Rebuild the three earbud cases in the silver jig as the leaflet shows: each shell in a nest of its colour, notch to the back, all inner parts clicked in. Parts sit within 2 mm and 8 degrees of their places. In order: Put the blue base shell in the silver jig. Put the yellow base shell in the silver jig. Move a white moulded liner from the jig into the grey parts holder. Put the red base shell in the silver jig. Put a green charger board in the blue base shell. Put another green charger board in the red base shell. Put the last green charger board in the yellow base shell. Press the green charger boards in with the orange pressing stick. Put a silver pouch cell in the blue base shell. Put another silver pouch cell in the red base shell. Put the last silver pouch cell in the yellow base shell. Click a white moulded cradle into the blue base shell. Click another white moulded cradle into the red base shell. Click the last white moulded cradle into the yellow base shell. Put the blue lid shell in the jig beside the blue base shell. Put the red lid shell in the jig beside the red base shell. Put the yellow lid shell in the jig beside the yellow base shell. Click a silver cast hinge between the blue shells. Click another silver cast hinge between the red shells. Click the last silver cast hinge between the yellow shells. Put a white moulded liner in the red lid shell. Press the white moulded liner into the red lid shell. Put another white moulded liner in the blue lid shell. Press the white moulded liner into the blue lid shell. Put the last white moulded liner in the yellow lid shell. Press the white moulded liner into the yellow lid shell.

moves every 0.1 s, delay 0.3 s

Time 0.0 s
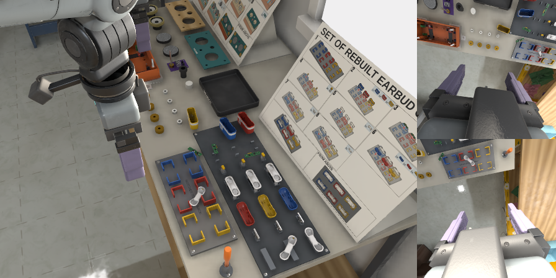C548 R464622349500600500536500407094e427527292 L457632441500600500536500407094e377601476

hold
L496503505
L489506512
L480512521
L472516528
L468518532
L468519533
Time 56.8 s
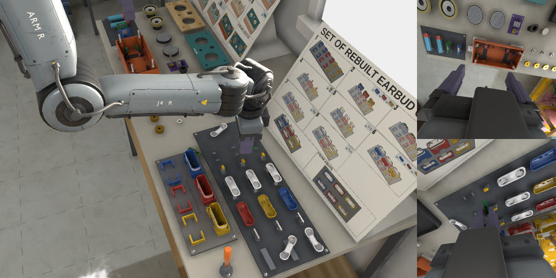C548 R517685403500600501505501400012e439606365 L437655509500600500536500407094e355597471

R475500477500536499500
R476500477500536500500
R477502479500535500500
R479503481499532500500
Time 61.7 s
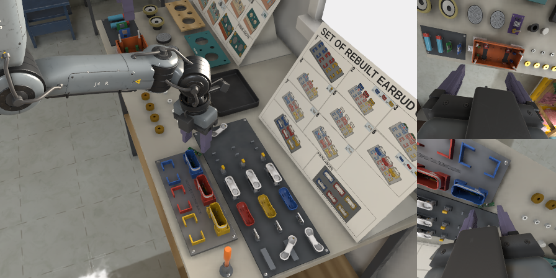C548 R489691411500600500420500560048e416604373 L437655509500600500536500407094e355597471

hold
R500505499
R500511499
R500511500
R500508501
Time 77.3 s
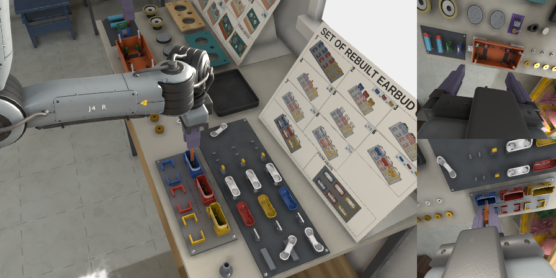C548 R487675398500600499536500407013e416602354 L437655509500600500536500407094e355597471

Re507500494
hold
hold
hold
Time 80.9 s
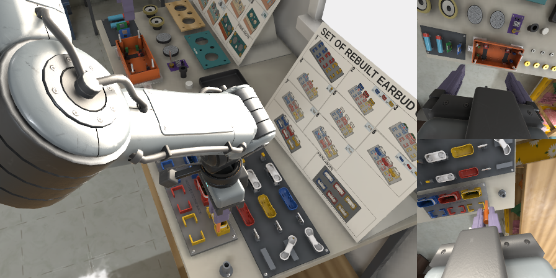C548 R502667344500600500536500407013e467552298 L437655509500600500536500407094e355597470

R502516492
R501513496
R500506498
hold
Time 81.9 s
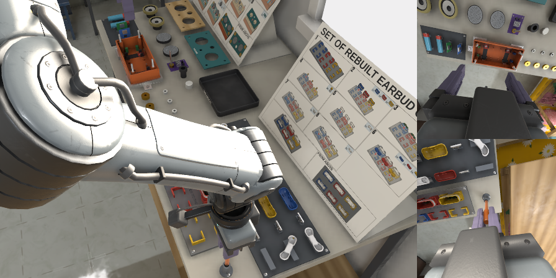C548 R505674332500600500536500407013e467551297 L437655509500600500536500407094e355597471

R500506500
R500506500
R500505500
R500505500
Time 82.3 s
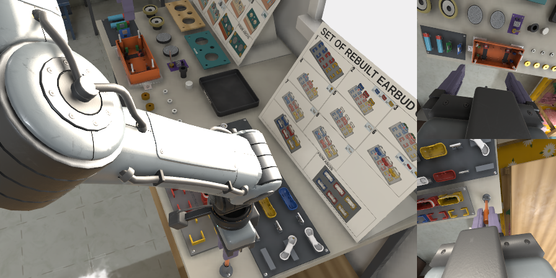C548 R505676332500600500536500407013e466552297 L437655509500600500536500407094e355597471

R500505500
R500505500
R500506500
R500506500
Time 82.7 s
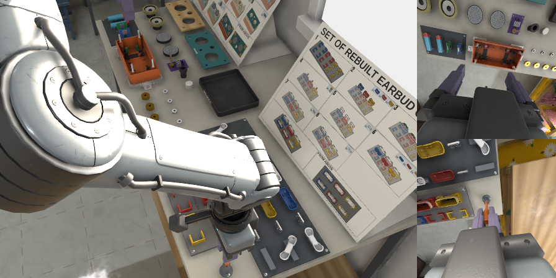C548 R505678332500600500536500407013e466555298 L437655509500600500536500407094e355597471

R500505500
R500504500
hold
R500501500
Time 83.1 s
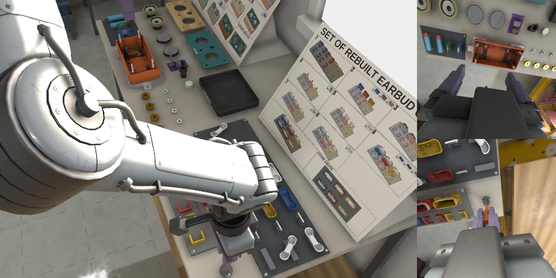C548 R505681332500600500536500407013e465557299 L437655509500600500536500407094e355597471

hold
hold
R500500500500500500511
hold
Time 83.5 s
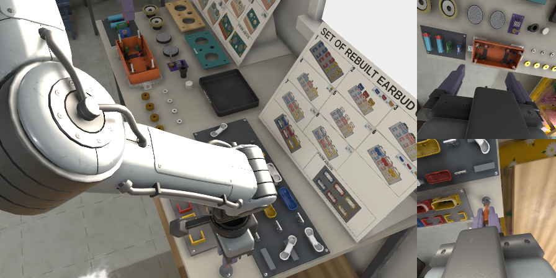C548 R505682332500600500536500407013e465558299 L437655509500600500536500407094e355597471

hold
hold
hold
hold
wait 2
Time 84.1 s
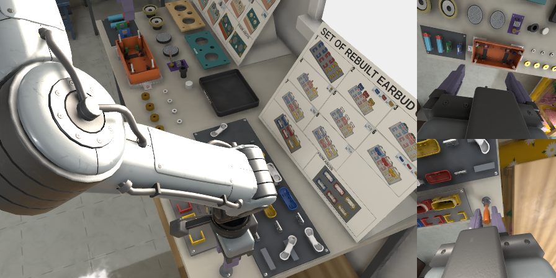C548 R505682332500600500536500407024e465558299 L437655509500600500536500407094e355597471

R500486502500500500497
R500471503
R501460501500500499500
R500453503501500499500
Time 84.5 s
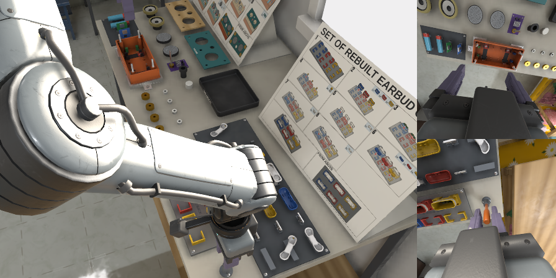C548 R505681332500600500536500407024e465558299 L437655509500600500536500407094e355597471

R500449504501500499500
R500449506501500499500
R501454514502500496500
R501461524503500493500
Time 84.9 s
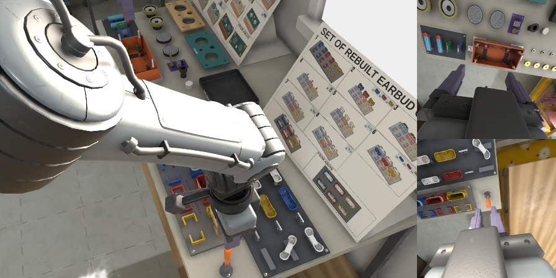C548 R505662334502600500536500407021e468542295 L437655509500600500536500407094e355597470

R500476535504500490500
R502490544505500487500
R502498549506500486500
R502499549506500485500
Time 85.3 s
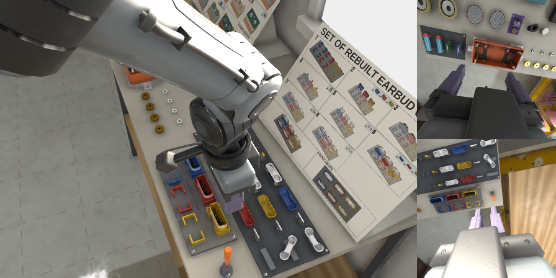C548 R506643342510599503536499407021e474519295 L437655509500600500536500407094e355597471

R502500549506499485500
R502501549506499485500
R502501549506500485500
R502501548506500485500
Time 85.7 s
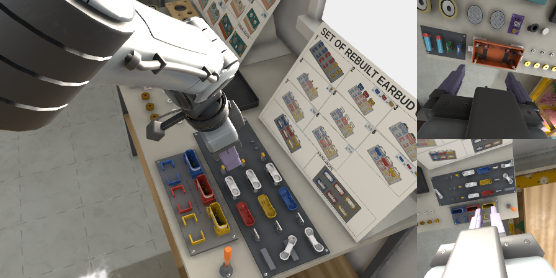C548 R506642363531594512536500407021e472527294 L437655509500600500536500407094e355597471

R502505542505500487500
R501511533504500489500
R501515522502500492500
R501517512501500495500
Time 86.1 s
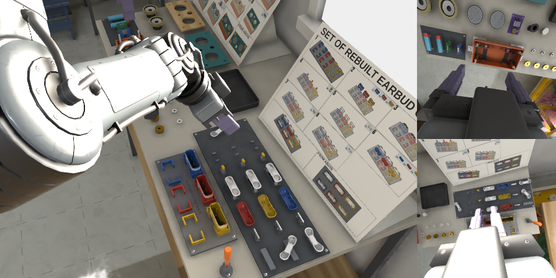C548 R507642385550584520536500407021e463550295 L437655509500600500536500407094e355597471

R502518506501500497500
R501518503501500498500
R500519502e497510507
R500519501e499509507
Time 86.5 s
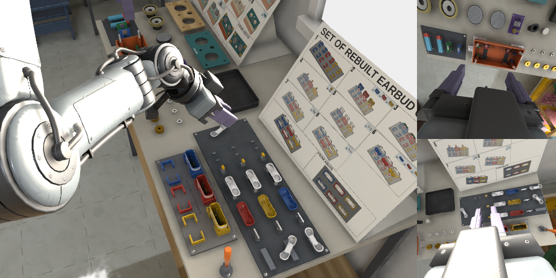C548 R507649393558578523536500407021e453569302 L437655509500600500536500407094e355597471

R500519500
R499519500
R499519501
R500519501
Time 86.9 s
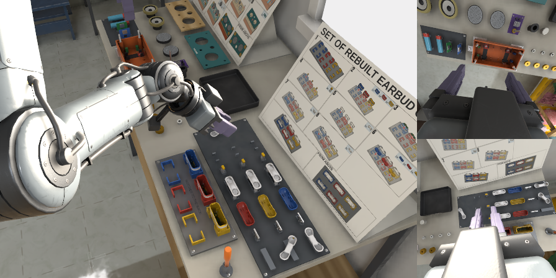C548 R508657394559577523536500407021e451574306 L437655509500600500536500407094e355597471

R500519500
R500519500
R500519500500500499500
R500519500
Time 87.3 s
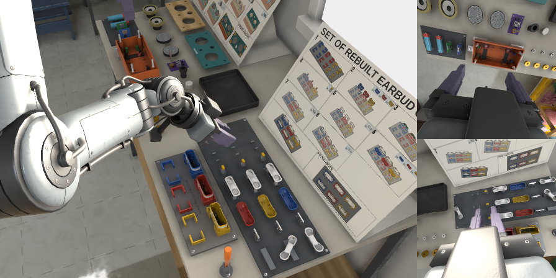C548 R507666394559577523536500407021e449579309 L437655509500600500536500407094e355597471

R500519500
R500519501
R500519501
R499518500
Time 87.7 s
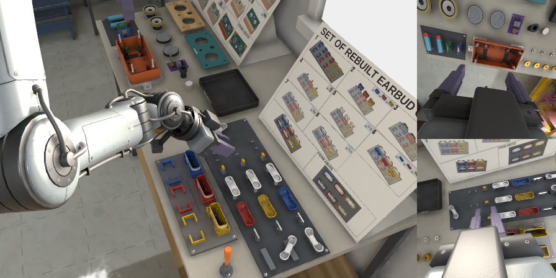C548 R507675394560576523536500407021e448583313 L437655509500600500536500407094e355597471

R499516500
R500514500
R500508501
hold
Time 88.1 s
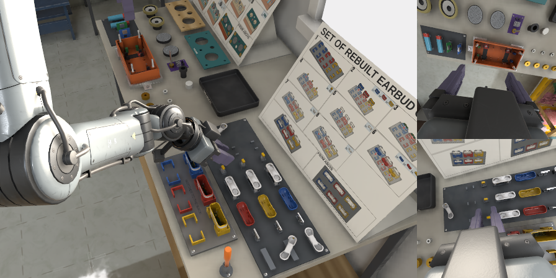C548 R507683395560577523536500407021e446587317 L437655509500600500536500407094e355597471

R500500499
hold
hold
hold
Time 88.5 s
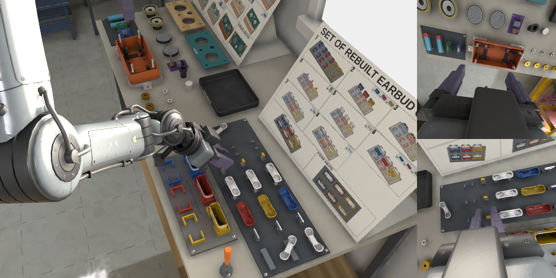C548 R507686395560577523536500407021e446588319 L437655509500600500536500407094e355597471

R500505500
R500510500e503503505
R500510501
R501508501
R500505500
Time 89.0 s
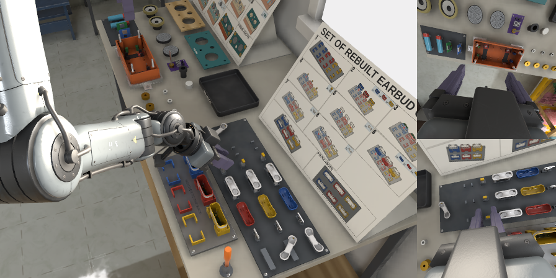C548 R507687394560577523536500407021e446589319 L437655509500600500536500407094e355597471

hold
hold
R500500500500500500486
hold
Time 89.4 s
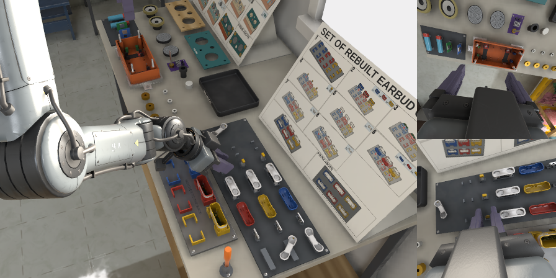C548 R507690395560577523536500407021e446590321 L437655509500600500536500407094e355597471

hold
hold
hold
hold
hold
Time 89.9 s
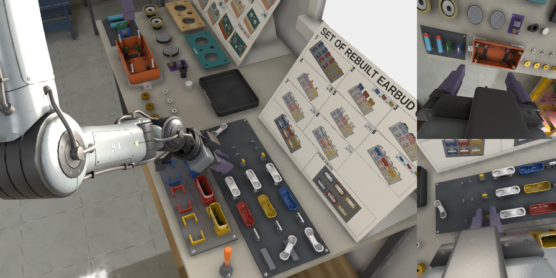C548 R507690395560577523536500407011e446590321 L437655509500600500536500407094e355597471

hold
R498489500
R495478501
R485472503
R475472505
R467483507
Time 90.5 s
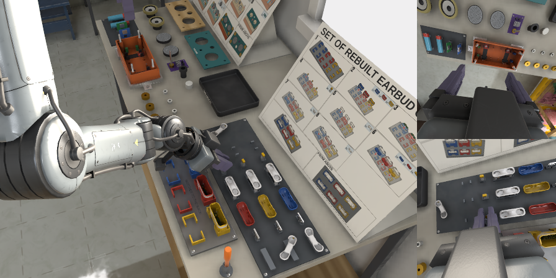C548 R507688395560576523536500407010e446589320 L437655509500600500536500407094e355597471

R465496508
R473507507
R483513504
R493515501
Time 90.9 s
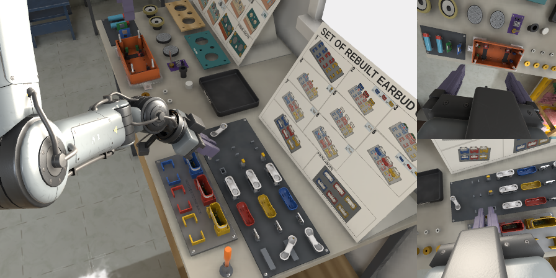C548 R497678397560577523536500407010e442586315 L437655509500600500536500407094e355597470

R498514501
R500509500
R500503500
hold
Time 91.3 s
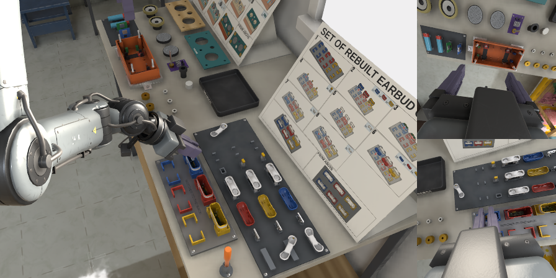C548 R489682398560577523536500407010e437589318 L437655509500600500536500407094e355597471

hold
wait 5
R500503500
R500507500
R500507500e504502503
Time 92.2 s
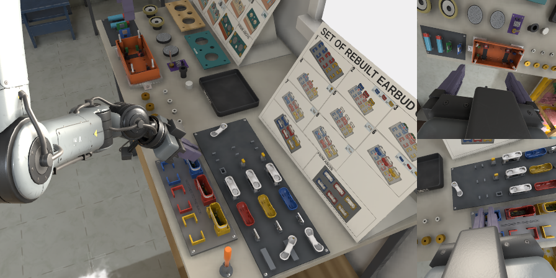C548 R489685399560577523536500407010e437589320 L437655509500600500536500407094e355597471

R500505500
R501505499
R500505500
R500503500
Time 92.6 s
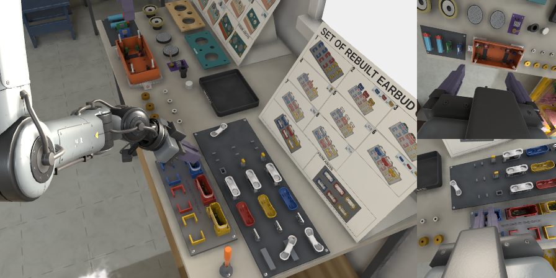C548 R489687399560577523536500407010e438590321 L437655509500600500536500407094e355597471

hold
hold
R500501499500500500506
hold
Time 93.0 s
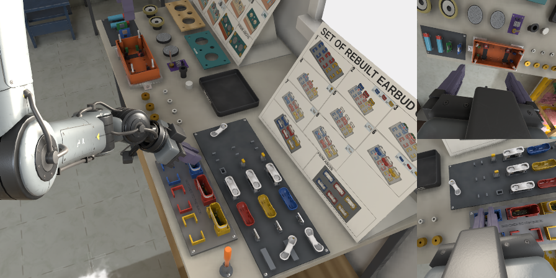C548 R489688399560576523536500407010e438591321 L437655509500600500536500407094e355597471

hold
R500500500
hold
R500500500
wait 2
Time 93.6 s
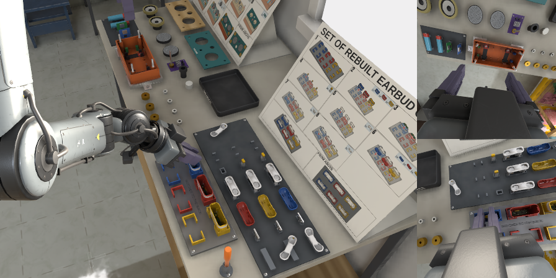C548 R489688398560576523536500407016e438590321 L437655509500600500536500407094e355597471

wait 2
R503490500
R508480500500500500505
R521478500
R534481501
R543488502
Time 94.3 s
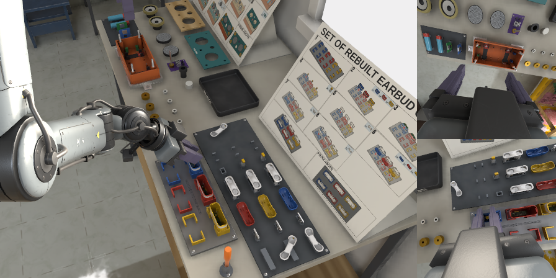C548 R490685399560576523536500407016e438590320 L437655509500600500536500407094e355597471

R545496501
R540502500
R533506501
R524509501e513503507
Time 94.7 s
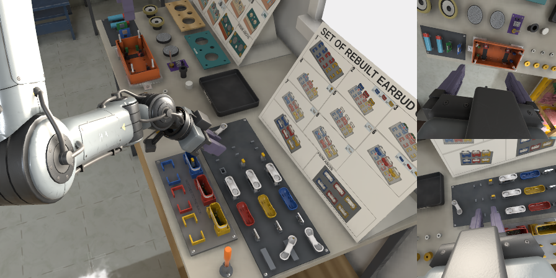C548 R505678399560576523536500407021e444587318 L437655509500600500536500407094e355597471

R515511501
R508513500
R503513500
R501509500
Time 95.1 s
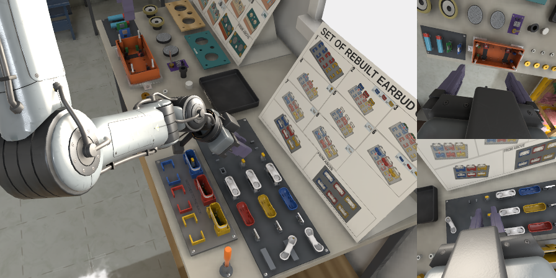C548 R519681400560576523536500407021e451589321 L437655509500600500536500407094e355597471

hold
hold
hold
R499505500
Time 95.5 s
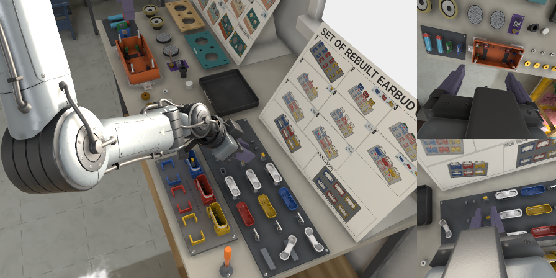C548 R520686400560576523536500407021e452591324 L437655509500600500536500407094e355597471

R499509500
R500510501
R501509500
hold
hold
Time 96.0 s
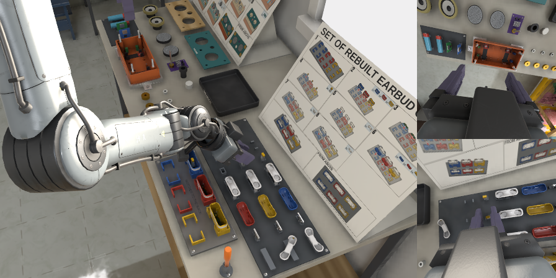C548 R520688400560576523536500407021e452591325 L437655509500600500536500407094e355597471

R499500500500500500487
hold
R500500500
hold
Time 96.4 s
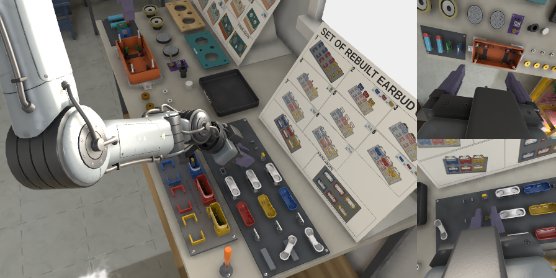C548 R520690400560576523536500407021e452592326 L437655509500600500536500407094e355597471

hold
hold
R500500500500500500497
hold
